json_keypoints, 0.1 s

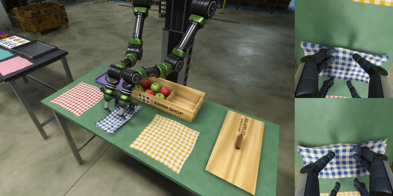R 695 -50 41, -2 0 -100, -100 1 2, 44, tips 0 -31 146, 12 30 147, -12 30 147. L 696 62 48, -2 1 -100, 100 1 -2, 43, tips 0 31 145, 12 -29 147, -12 -30 146. Base. Camera 1244 546 772, -65 -41 -64, -53 85 0
{"right": {"points": [697.2, -49.8, 160.9, 727.1, -49.9, 40.4, 662.9, -49.3, 41.6], "thumb": [0.0, -31.1, 145.7], "index": [11.5, 30.4, 147.0], "middle": [-11.5, 30.0, 146.6]}, "left": {"points": [698.2, 61.8, 167.6, 727.6, 62.9, 47.0, 664.3, 62.1, 48.2], "thumb": [0.0, 30.8, 145.4], "index": [11.5, -29.4, 146.8], "middle": [-11.5, -29.7, 146.4]}, "base": [0.0, 0.0, 0.000]}

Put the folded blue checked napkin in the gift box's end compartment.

{"right": {"points": [699.9, -46.3, 152.3, 730.0, -46.4, 31.8, 665.7, -45.8, 32.9], "thumb": [0.0, -31.4, 145.7], "index": [11.5, 30.3, 146.4], "middle": [-11.5, 29.7, 146.5]}, "left": {"points": [703.8, 50.2, 151.4, 733.4, 50.2, 30.9, 670.2, 50.6, 32.0], "thumb": [0.0, 30.9, 145.4], "index": [11.5, -29.9, 146.5], "middle": [-11.5, -29.8, 146.3]}, "base": [0.1, -0.1, 0.000]}
